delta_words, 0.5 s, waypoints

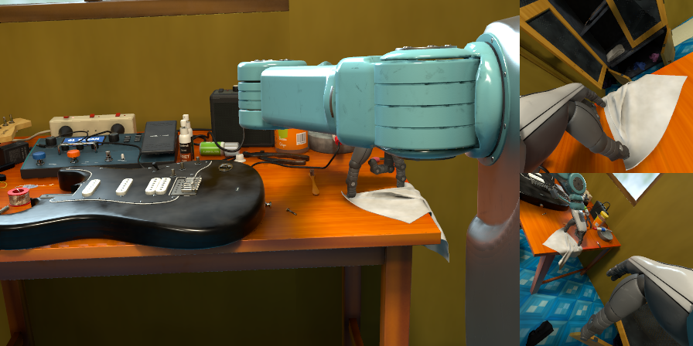R 504 253 1008, 0 100 0, -44 0 90, 96, tips 15 -12 123, 21 106 124, 4 106 125. L 196 439 1165, 0 100 0, -94 0 -35, 59, tips 15 3 124, 15 -97 125, 6 -44 74. Camera 453, -1 33 94, 100 4 0

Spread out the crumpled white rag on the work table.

R right 0 L left 5 down 1 near 2 tipaway 0 open 2t499502500i500500500m500500500
